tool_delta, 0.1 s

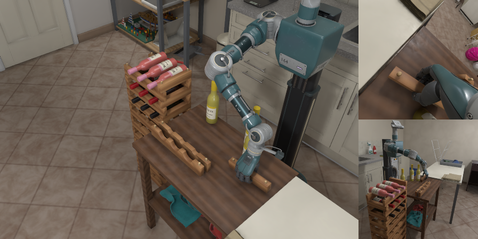R 297 1109 881, 29 92 26, -69 39 -61, 24, tips 15 30 125, 25 69 125, 4 69 125, -12 75 122, -27 77 109. Base. Camera 1146, -1 67 74, 100 1 0

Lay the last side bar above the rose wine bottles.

R500486466500500500485t501521493i499490497m500491496r500499500l500500500 B500500500
